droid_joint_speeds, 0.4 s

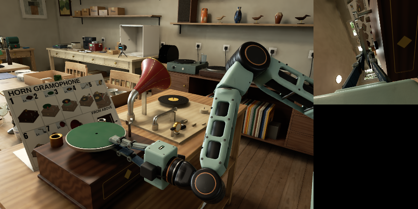R joints -17 59 48 107 34 -100 -136, 589 374 969, 100 -2 3, 3 -1 -100, 10. Torso joints 251. Base. Camera 174 780 1291, 54 -78 -33, -82 -57 2

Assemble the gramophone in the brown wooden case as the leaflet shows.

[-0.01, 0.05, -0.01, -0.01, 0.04, 0.04, 0.02, 1.00, 0.000, 0.000, 0.000, 0.000]
